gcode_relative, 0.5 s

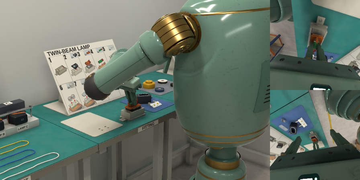R 369 -189 169, 7 35 -93, -99 17 -1, 100. L 438 7 69, 0 -31 -95, 100 1 0, 12. Base. Camera -591 1109 605, 64 -70 -31, -74 -68 0

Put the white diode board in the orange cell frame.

T1 G91 G1 X8.2 Y2.8 Z-10.4 A0.1 B-0.1 C-5.8 S100.0
T2 G91 G1 X-0.2 Y2.4 Z17.5 A0.0 B0.0 C0.3 S27.5
